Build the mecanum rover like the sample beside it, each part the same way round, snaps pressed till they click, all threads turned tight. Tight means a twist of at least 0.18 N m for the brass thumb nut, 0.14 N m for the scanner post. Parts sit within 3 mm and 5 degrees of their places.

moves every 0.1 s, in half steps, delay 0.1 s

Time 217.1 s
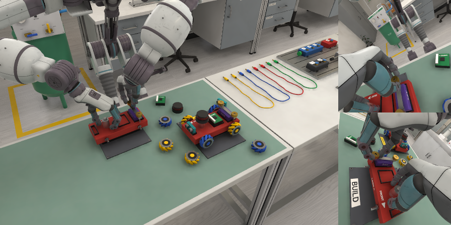C540 R433673448500600500598500482038t521528654i534587655m509587655e301593481 L455665473496600503542504409017t522462653i534425654m508424654e529554512

L496502496500614496500e479632469
L498502496500578496500e479590479
Ri500503501 L498502496
Ri500502501 L498502496500506498500
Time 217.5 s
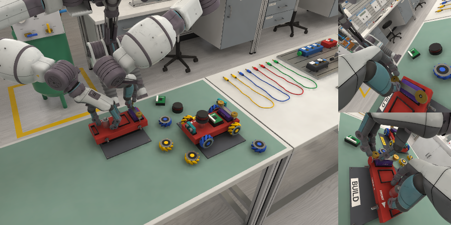C540 R433673448500600500598500482038t521529653i534588654m509588654e301593481 L455665472500600504487504401016t522461653i534425654m508424655e526573508

Rm500499500
L500502498t498490497m500506497
L500502498500496500500t499496499i500502499m500502499e506510502
Rt500504500 L500502498500488500500t500501500i500499500m500499500e516520507
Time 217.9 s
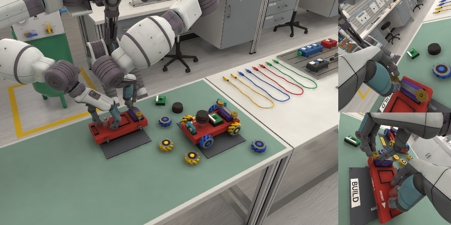C540 R433673448501600500598499482036t522531653i534587654m509587654e301593481 L454665472500600504488504401017t522461653i534425654m508423654e527573508

L500500498500452500500e543532519
Rt500502501 L500500498500412500500i500499500m500499500
Ri501502501 L504502498500390500500t500501500i500499500m500499500
Rt500500501 L506500498500384502500t500502500i500498500m500497500
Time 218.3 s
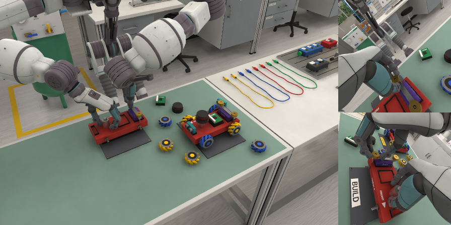C540 R433673448500600500598500482034t522532653i534587655m509587654e301593481 L454665472499600503541503409020t522463653i534422654m508422654e539578514

L504500498500388504500t500506500i500494500m500493500
L502500498500394504500t500507500i499492500m500493500e590476569
Rt500499500 L500500500500398504500t500504500i500494500
Ri500503501 L500500500500398504500t500502500
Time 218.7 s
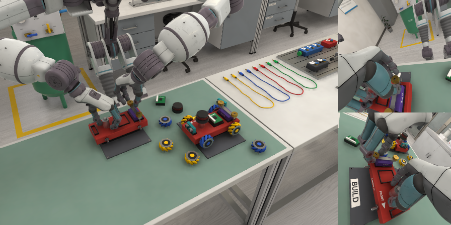C540 R433673448500600500598500482035t522531654i534586655m509587654e301593481 L455665472497600501594503466034t521469653i533415654m508415655e558573528

L502500500500406504500
Rt500498500 L502500500500424504500
L500500498498440502500e486398510
L498502498498448500500m501500500
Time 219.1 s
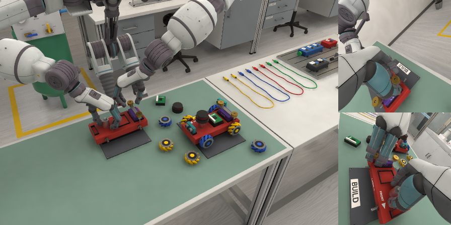C540 R434673448501600500598499482035t521530653i533586655m509587654e301593481 L455665473496600499597504524035t521470653i534414654m508414655e561555534

L498500498500450500500
Rt500498500i501504500 L498500500500456502500
L500500498500462500500
Ri501504500 L502502498500464498500e375396474
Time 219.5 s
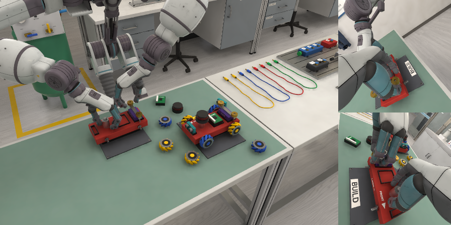C540 R434673448501600500598499482035t521531653i534586654m509587654e301593481 L454665473495600498584505554035t521470653i534414654m509414655e541527529

Rt500497501i501504501 L502502496498466498500
L504502496498466498500e420450487
L502502498500466500500e448472492
L502502498500464500500e458480495
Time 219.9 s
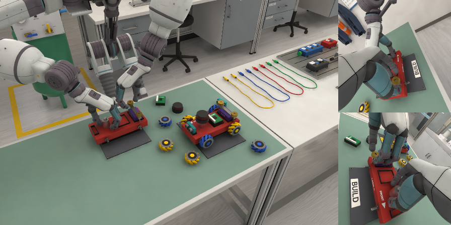C540 R434673448501600500598500482035t522531653i534586654m509587654e301593481 L455665473496600496567505574035t521470653i534414654m509414655e524515527

Rt499496501 L498502498500452500500e446480490
L496502498500440498500e440480488
Rt499496501i501505501m500501501 L498502498500432498500e450488486
L498504500500428498500e469508481
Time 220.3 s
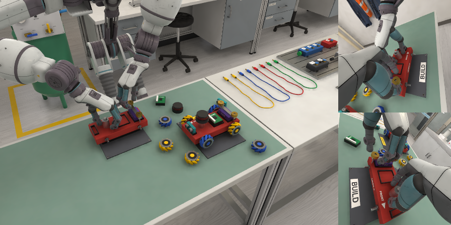C540 R434673448500600500598500482035t522531653i534586654m509587654e301593481 L455665473498600495531505595035t521470653i534414654m509414655e514512524

Rt499495501 L498502498500424498500e493528478
Rt499494501 L498504498500422500500e523554473
L496506498500420500500e545586465
L496504496500416498500e559614460
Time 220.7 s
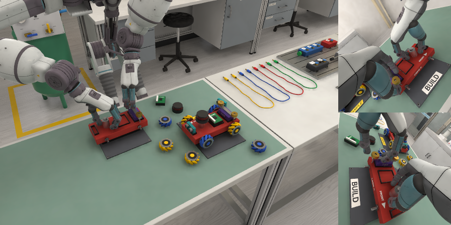C540 R434673448500600500598500482035t522531653i534586654m509586655e301593481 L455665473501600495474505596035t521470653i534414654m509414655e518523519

Rt499494501 L496504498502420498500e555636460
L498504498502450500500e531594475
Rt499493501 L498502496500482500500
hold
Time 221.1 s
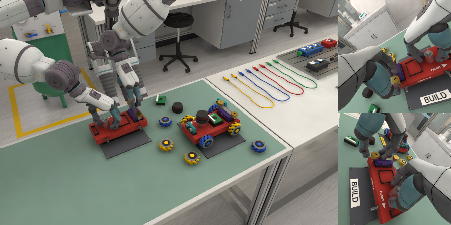C540 R434673448500600500598500482035t522530653i534586654m509586654e301592481 L455665473503600496439504579035t521470653i534414654m509414655e525541514

hold
Ri501506501
hold
Rm500502500
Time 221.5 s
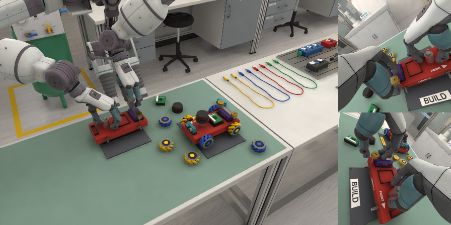C540 R434673448500600500598500482035t522530653i534586654m509586654e301593481 L455665473503600496440505580035t521470653i534414654m509414655e525541514

Rt499493501 L498502496
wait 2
Rt499492501i500507501
hold
L500500498t500498501i500502501m500504500e506510500
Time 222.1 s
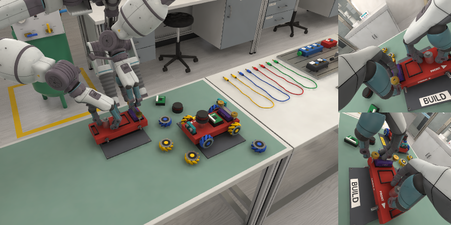C540 R434673448500600500598500482036t521530653i533586654m509587654e301593481 L454665473503600496440505580035t521470653i534414654m509414655e525542514

Lt500494501i500505501m500507500e518516503
L500500496t500491500i500509500m500510500e522520503
Lt500494500i500506500m500505500e520526501
Ri501507502 L500498496500502500500t500495500i500507500m500505500e522522503
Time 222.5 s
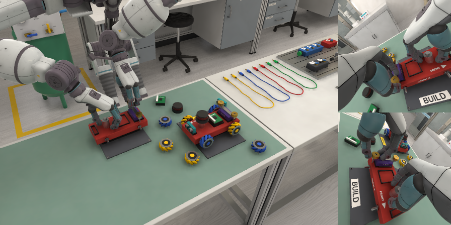C540 R434673448500600500598500482037t521530653i533586654m509588654e301593481 L454665473503600496440505580021t521464654i534422655m509423655e529546514

Rm499500501 L500504498t500496499i499501500m499501499e522526499
L500504498500524500500t501491497i499503498m499504498e544528513
Ri502508501m500499500 L502504496500564500500t501486496i499504498m499507497
L504502498500594502500t501485495i499505498m500507497e578480556
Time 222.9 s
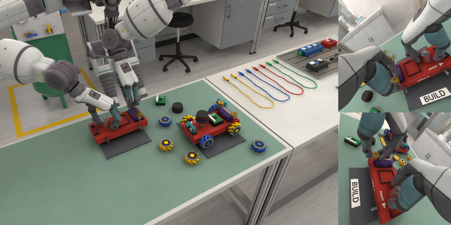C540 R433673448501600500598499482038t521528653i533586655m508588655e301593481 L454665473502600496459505591017t522462653i533425654m508424654e538550517

Re502510500 L504500498500604502500m500507498e580462565
Rt499495501m500499500 L504502496500606502500e568464564
L502502496500602502500e552460556
Rt499496501 L504500496500598504500t499486496
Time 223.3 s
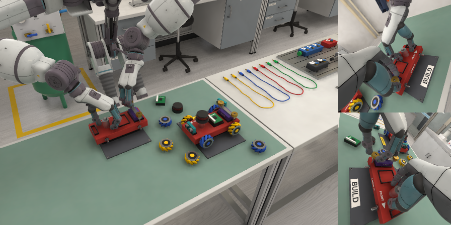C540 R434673448500600500598500482038t521528653i534587655m509587655e301593481 L454665473500600495533504594016t523462653i533425654m509424654e550541529

L502500494502594504500
Rt499496501 L502500494502590502500
L500500492500588502500
Rt499497501m501500500 L500500492502592502500e423456470
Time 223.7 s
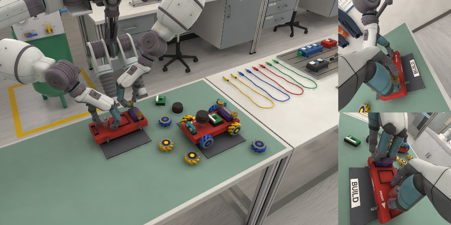C540 R433673448500600500598500482038t521528653i534587655m509586655e301593481 L455665473497600496585505553017t523462653i533426654m509425654e543529530

L502500492502598500500e425480462
L502502492502602500500e423500454
L500500492502602500500t497485496e428518450
L498500494502604498500e453544453
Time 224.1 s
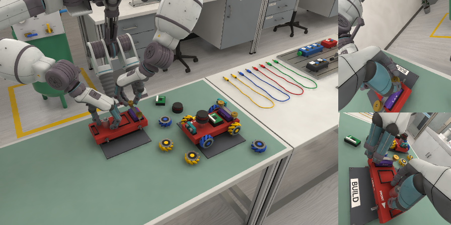C540 R433673448500600500598500482037t521529654i534587655m510586654e301593481 L455665473495600499598505482016t523462653i533425654m509425654e528528521

Rt499497500m499500500 L496502494502606498500e483578455
L498502494502608498500e501604458
L498502494502612498500e503622458
Ri501507501e500506502 L496502494502616498500e495634460
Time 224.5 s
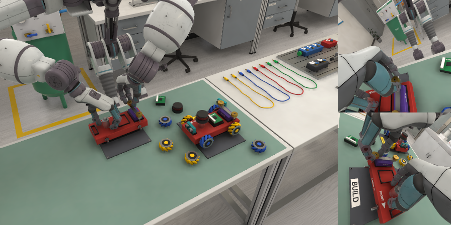C540 R434673448500600500598500482038t521528653i534587655m509586654e301593481 L455665473496600503555504416016t522462653i533425654m509424655e528548513

Rm500501500 L496504494500616496500e487638466
Rt499498500 L496502494500606496500e483622475
L496502494500564496500e481574483
hold
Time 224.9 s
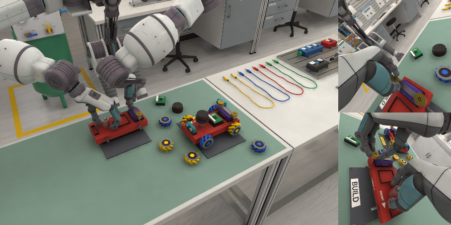C540 R433673448500600500598500482038t521528653i534587655m509587654e301594481 L455665472499600504488504401016t522461653i533425654m509424655e526572508

Ri501506501 L496502498500504498500
L498502498t497488496m500508496
Rt499499501
Rm501500500 L498502498500498500500t498491498i500504499m500506498
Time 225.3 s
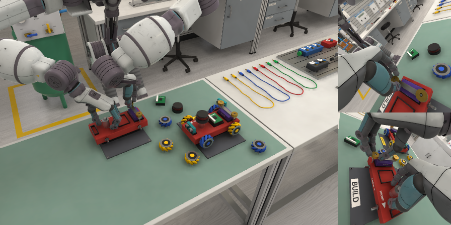C540 R433673448500600500598500482038t521528653i534587654m509587654e301594481 L455665472500600504486504401016t521461653i533424654m509423654e526572508

L498502498500494500500t500497500i500501500m500502500e508512502
L498502498500480500500t501500500i500499500m500500501e518520507
Rt499499500i501505501 L498502498500440500500t500501500m500499500e551536524
Rm499500500 L500500496500402500500i500499500
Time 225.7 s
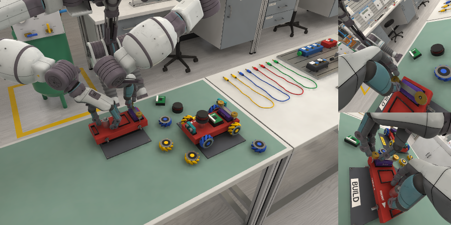C540 R433673448500600500598500482037t521529653i534588655m510587654e301594481 L454665472500600504507504400020t522462653i534422654m509422655e531576510

L504502498500386500500t500501500i499500500m500499500
L504500498500386502500t501503500i499497500m500496500
L502500500500390504500t500507500i499492500m500492500e598486569
Ri501505501 L500500500502394504500i500491500
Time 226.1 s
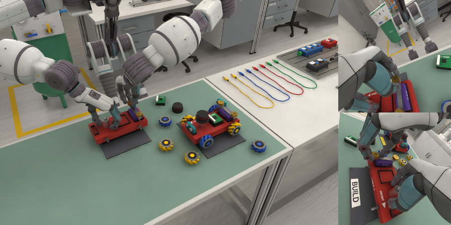C540 R433673448500600500598500482038t521529653i534587655m509587654e301594481 L454665472498600502578503438026t522466653i533419654m509418655e551577522

L500500498500398504500i501494500e572452564
L502500498500398502500i501499500
Rt500500501 L502498500500410502500m500500499
L500500502500430504500
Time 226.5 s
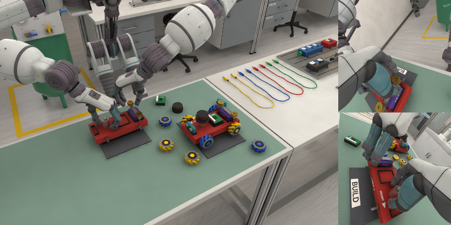C540 R433673448500600500598500482038t521529653i534587655m509587654e301594481 L455665472497600500600503505035t521470653i534414654m509414655e562562533

Ri501504501 L498502500498442504500
L498502498498448502500
L498500498500450500500
Rt500501500 L498500500500454500500
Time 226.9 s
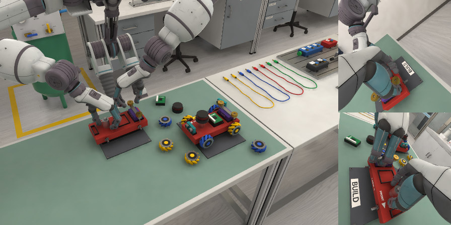C540 R434673448500600500598500482038t521529654i534587655m509587654e301594481 L454665473496600498590505544035t521470653i534414654m509414654e550537531

L500502498500458500500e363374472
L502502498500460498500e375406478
L504502496500460498500e402438485
Ri500503501 L504502496500458498500e432462490
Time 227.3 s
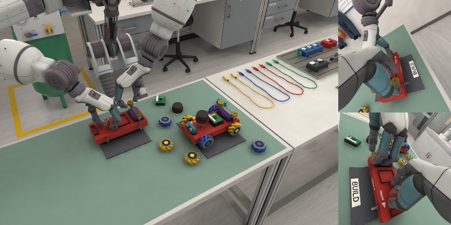C540 R433673448500600500598500482037t521529654i534588655m509587654e301594481 L454665473496600497572505569035t521470653i534414654m509414654e526517527

L502502498500454498500e444474492
L500502498500444498500e438476490
Rt500501499 L498504498500436498500e438484486
L496502498500432498500e452496484
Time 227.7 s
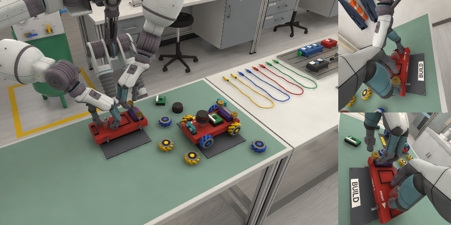C540 R433673448500600500598500482038t521529653i533587655m509587654e301594481 L455665472498600496538505592035t521470653i534414654m509414654e515512525

Ri501503501 L498504498500428498500e477518479
L498504498500422500500e505540474
L496504500500420500500e531566469
L496504498500420498500e551596464
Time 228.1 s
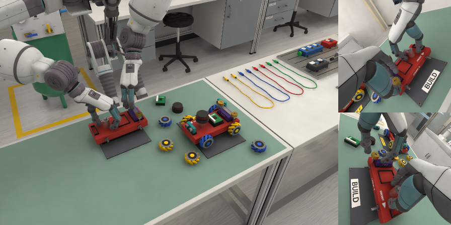C540 R433673448501600500598499482038t521528653i534587655m509587654e301594482 L455665473500600495482505598035t521470653i534414654m509414654e515520520

Rt500502500 L496504498500418498500e557630458
L496504498502430500500e547622465
L496504498502464500500
Rt500503500 Le504522494
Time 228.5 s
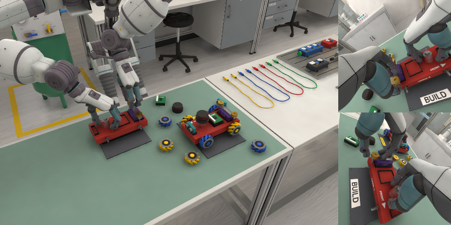C540 R434673448501600500598499482038t521528653i534586655m509587654e301594482 L455665473503600497440504580035t521470653i534414654m509414654e525541514

hold
Rt501504500i501504500 L498504496500500500500
hold
Lt500497500i500502500m500502500e508508500
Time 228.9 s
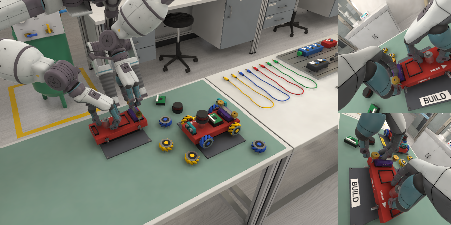C540 R433673448501600500598499482038t521529653i534588655m509587654e301594482 L454665473503600496440505580035t521470653i534414654m509414654e525541514

Re504500498 L498500496t500494500i500506500m500506500e512516502
Rt500503501 Lt500490500i500509500m500509500e522524501
Ri500502501 Lt500493500e518522501
Ri500502501 L502506500500502500500t500497499i499500500m500500499e520528501
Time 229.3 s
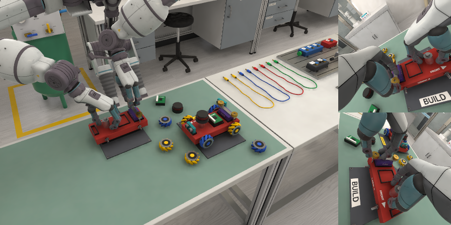C540 R433673448500600500598500482037t521530654i534588654m509587654e301593481 L454665473503600496440505580020t521463653i534422654m509421654e528546514

Ri500501501 Lt501494498i499500499m500500499e520524503
L502504496500520502500t501488496i499502499m500502498e542530513
L502502496500560502500t501487496m500504498
Ri501501500 L504500496500592500500t501487497i500505499m499505499e580478555
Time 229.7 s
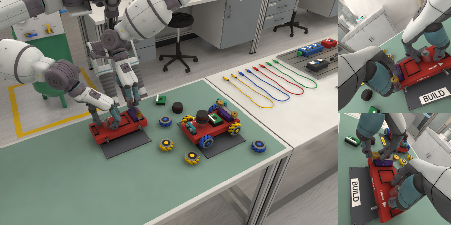C540 R433672448500600500598500482037t521530654i534588655m509587654e301594481 L454665473502600496457505590018t522461652i533423654m509421653e537550517

Rt501502499 L506500496500604500500e580464565
Ri501500500 L506500494500606502500e572462566
L504502496500604504500t499487496e552460558
L504500494500598504500m501504498
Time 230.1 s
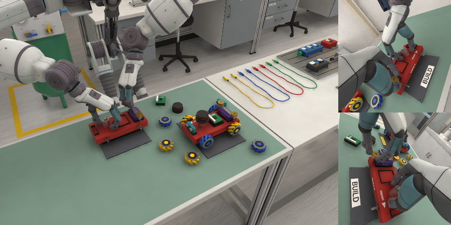C540 R433673448500600500598500482037t521529653i534587654m509587654e301593481 L454665473500600495531504595016t523461653i533425653m508422653e550541529

L502500494500594502500
L502500492500592502500
L500498490502592502500m500504499
L498498490502596502500t498487496e419456467
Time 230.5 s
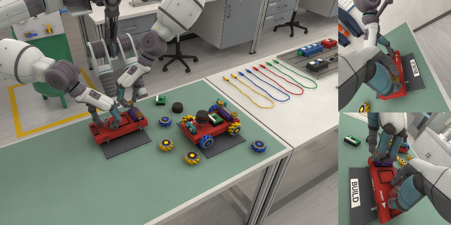C540 R434673448500600500598500482037t521529653i534587654m509587654e301593481 L455665473497600496584504554017t523461653i533425653m509423653e542528530

Ri500501501 L498500492502600502500e427482462
L502500492502602500500t497486496i500501500m500502499e431504456
L500500492502604500500t497485496
L496500494502604500500t497486496e451544452
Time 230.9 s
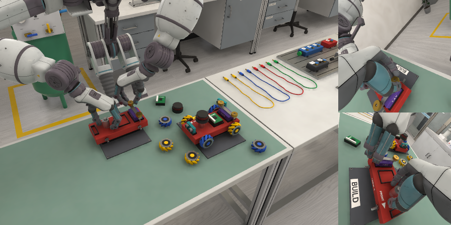C540 R434673448500600500598500482037t521529653i533586655m509587654e301593481 L455665473495600499598505482017t524461653i533425654m509423653e529528521

L494502494502606498500e483578455
L494502494502608498500e501604458
L496502494502612498500e503624458
Ri501503500e500510500 L494502496500616498500t496487496i499502499e495636462
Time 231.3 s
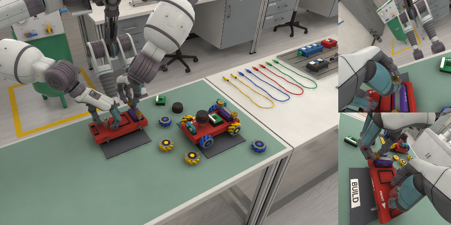C540 R434673448501600500598500482037t521529653i534585655m509587654e301593481 L455665473496600503555505417017t524461653i534425654m509423653e529549513

L494502496500618496500e485638466
L494502496500608496500t499487496m499504499e475622471
L494502498500564496500t500486497i499505499m499506499e484576486
L496502498500522496500t500487497
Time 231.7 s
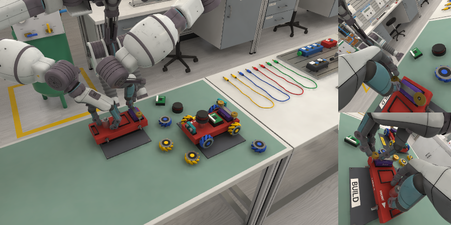C540 R433673448500600500598500482036t522530653i534587654m509587654e301594481 L454665472499600504488504401016t524460652i533423654m508422653e527573508

Ri500502501 L498502498500504498500m500506498
hold
Rm501500501 Lt499491498i500504499m500504499
Rt500502501i500502501 L498502500500494500500t500497500i500501500m500501500e506510502
L498502500500478500500t500501500i500499500m500499500e522522509
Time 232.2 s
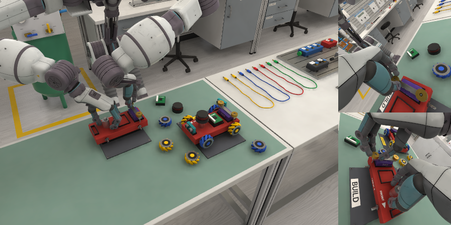C540 R433673448500600500598500482036t521530653i534587655m509587654e301594481 L454665472500600504487504401016t524460653i534423654m508422654e527574508

Rt500501501 L500502498500440500500e551536524
L500502498502404500500t500500499i499499500m500499500
Rm499500500 L504500498502388502500t500500499i500499499m500498500
Rt500499500 L504502500500386502500t500502499i500497499m500496500
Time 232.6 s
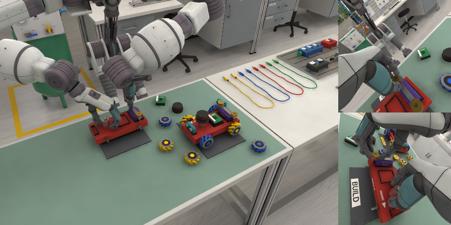C540 R433673448500600500598500482035t521531654i534587655m510586655e301594481 L454665472499600503537503407021t524463653i533421654m508421654e541579516

Ri500502500 L502500500500390502500t499507500i500493500m500493500e598482569
L502498498500394504500t498508500
Rt501500499 L502498498500398504500i500496501e578454568
L502500500500398504500t499502500
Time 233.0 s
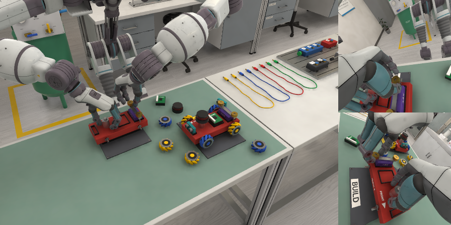C540 R433673448500600500598500482036t521530653i533587655m509587655e301594481 L454665472497600501593503463034t523469653i533415654m509415654e559573529

Rt501499500m500501500 L500500500500410504500
Rm501501500 L500500500500430502500
L500500498498444502500
Rm501501500 L498500498498450502500
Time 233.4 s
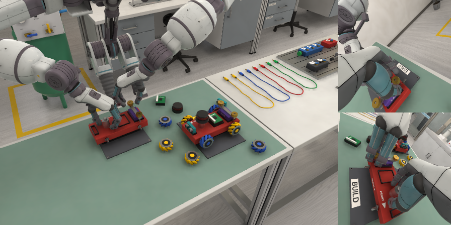C540 R434673448500600500598500482036t521530653i533586654m509587654e301594481 L455665473496600499598504522035t522470653i533414655m508414654e560553534

L498500500500452500500
Rm500501500 L500500500500456500500
L500500498500462500500e375376474
Ri501503501 L502502498500466498500
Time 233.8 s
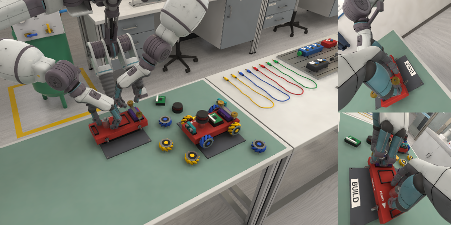C540 R434673448500600500598500482036t521530653i533587654m510587654e301594481 L454665473495600498584505553035t522470653i533414655m508414654e538525529

L504502496500466498500e396432483
L502502496500466500500e432460490
L500504496500466498500e456478493
Rm500499500 L500502498500460498500e454480493
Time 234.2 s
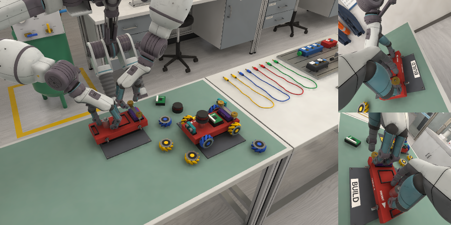C540 R433673448500600500598500482036t521530653i534587655m509587654e301594481 L455665473496600497568505573035t522470653i533414655m508414654e523515526

Rt500499501 L498502500500446500500e440478490
L498502498500436498500e436482486
L498504498500430498500e452494484
Ri500503501 L498502498500426498500e475514481
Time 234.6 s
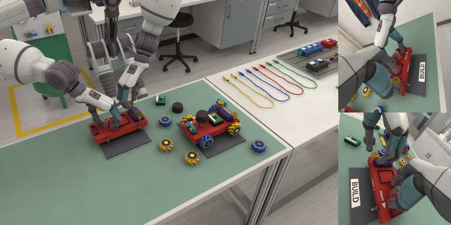C540 R433673448500600500598500482036t521530653i534587655m509586654e301594481 L455665473498600496532505595035t522470653i533414655m508414654e512512524

Rt500498501 L496504498500424498500e503538476
Rt500497501 L496504498500420498500e529564469
L496504498500416500500e551598462
Rt501497500 L496502496500414500500e561632458
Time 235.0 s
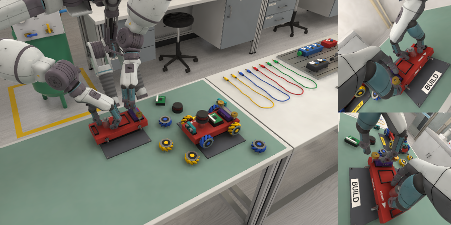C540 R433673448500600500598500482036t521530654i533587655m509586654e301594481 L455665473501600495475505597035t522470653i533414655m508414654e518525518

L498504496500432498500e551620466
L498506498502466498500
hold
hold
